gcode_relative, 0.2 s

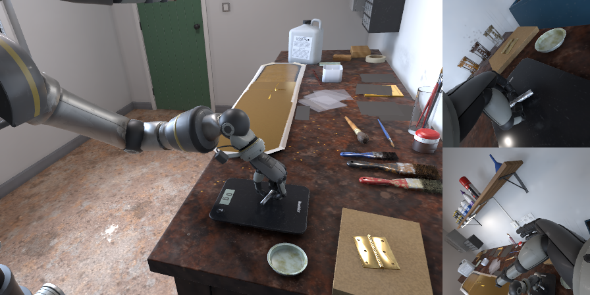R 467 118 511, -8 98 -16, 100 8 0, 81, tips 13 -10 103, 18 89 104, 3 90 105, -11 90 102, -24 88 86. L 573 368 24, 0 0 -100, -97 24 0, 2, tips 14 -28 90, 16 -46 91, 6 -38 54, -8 -35 49, -18 -34 44. Camera 661 -194 481, -30 83 -48, 95 30 -8

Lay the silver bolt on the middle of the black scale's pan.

T1 G91 G1 X0.0 Y0.1 Z0.0
T2 G91 G1 X0.4 Y-1.8 Z-6.3 A0.0 B0.0 C0.0 S0.0
